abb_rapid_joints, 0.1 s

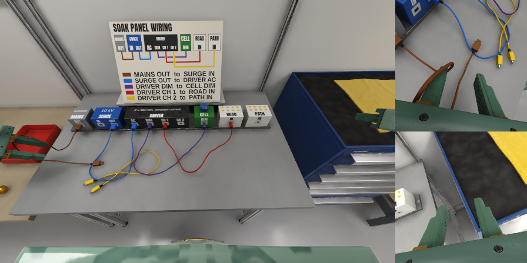R joints 93 104 -98 129 61 -54 -112, 426 -488 235, 74 -15 -65, -19 -98 0, 40. L joints 87 87 -108 77 -61 76 -120, 391 510 119, 24 -60 -77, -92 -38 1, 40. Torso joints 392. Base. Head 0 52. Camera 123 0 562, 62 0 -79, 0 -100 0
T_ROB_R: MoveAbsJ [93.2,104.2,-97.6,128.8,61.0,-54.1,-111.8], vmax, fine, tool0;
T_ROB_R: g_MoveTo 39.9;
T_ROB_L: MoveAbsJ [86.6,87.3,-107.6,76.7,-61.2,76.4,-120.2], vmax, fine, tool0;
T_ROB_L: g_MoveTo 40.5;
Set_torso [392.4];
Set_base [0.0,0.0,0.0];
Set_head [0.0,52.0];

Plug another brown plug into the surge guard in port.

T_ROB_L: MoveAbsJ [87.1,87.3,-107.4,76.9,-64.3,78.8,-118.7], vmax, fine, tool0;
T_ROB_L: g_MoveTo 30.5;
